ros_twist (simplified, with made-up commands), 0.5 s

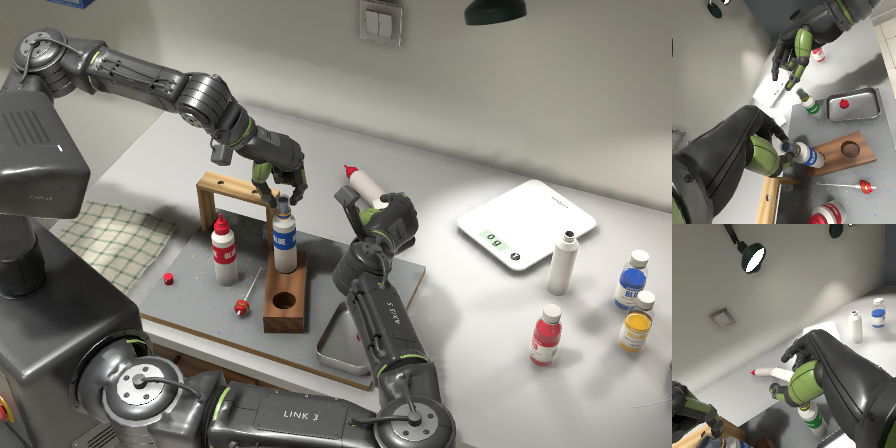R 547 -118 221, 35 82 -45, 94 -34 11, 23, tips 15 20 124, 15 74 126, 6 44 74, -10 40 66, -22 39 59. L 469 6 207, 2 -2 -100, -79 61 -2, 7, tips 15 -32 124, 15 -64 125, 6 -45 62, -10 -42 56, -22 -42 51. Base. Camera -291 -846 1187, 53 51 -67, 69 -72 0

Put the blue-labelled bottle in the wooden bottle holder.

right_twist: {linear: {x: 0.000, y: 0.000, z: 0.000}, angular: {x: 0.00, y: 0.00, z: 0.00}}
right_gripper: {position: 0.024}
right_thumb: {thumb_x: 0.000, thumb_y: 0.000, thumb_z: 0.000}
right_index: {index_x: 0.000, index_y: 0.000, index_z: 0.000}
right_middle: {middle_x: 0.000, middle_y: 0.000, middle_z: 0.000}
right_ring: {ring_x: 0.000, ring_y: 0.000, ring_z: 0.000}
right_little: {little_x: 0.000, little_y: 0.000, little_z: 0.000}
left_twist: {linear: {x: 0.000, y: -0.001, z: -0.011}, angular: {x: 0.00, y: 0.00, z: 0.00}}
left_gripper: {position: 0.000}
left_thumb: {thumb_x: 0.003, thumb_y: 0.000, thumb_z: 0.000}
left_index: {index_x: 0.000, index_y: 0.000, index_z: 0.000}
left_middle: {middle_x: 0.000, middle_y: 0.000, middle_z: 0.000}
left_ring: {ring_x: 0.001, ring_y: -0.003, ring_z: -0.001}
left_little: {little_x: 0.000, little_y: 0.000, little_z: 0.000}
cmd_vel: {linear: {x: 0.000, y: 0.000}, angular: {z: 0.000}}
